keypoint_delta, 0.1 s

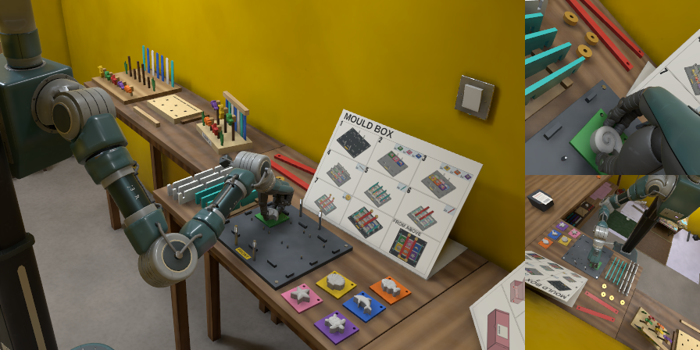R 41 798 1186, 1 100 2, 60 -2 80, 28, tips 15 24 124, 23 68 125, 5 66 126, -10 43 56, -22 42 51. Base. Camera 833, 1 50 87, 100 -2 0

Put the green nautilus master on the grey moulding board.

R500501500509500512491500488t500509498i500497499m501496498r500500500l500500500 B500500500
